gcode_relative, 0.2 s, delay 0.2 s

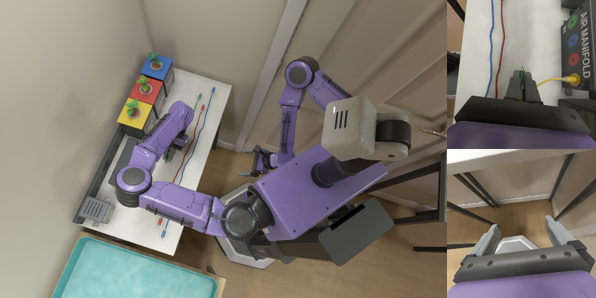R 264 27 818, 47 49 -74, 72 -69 0, 94. L 422 302 906, -29 49 -82, 82 57 5, 12. Base. Camera 70 362 1967, 24 -24 -94, -52 -85 8

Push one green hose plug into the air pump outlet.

T2 G91 G1 X-4.9 Y35.9 Z2.2 A-1.7 B-2.8 C-7.2 S0.3
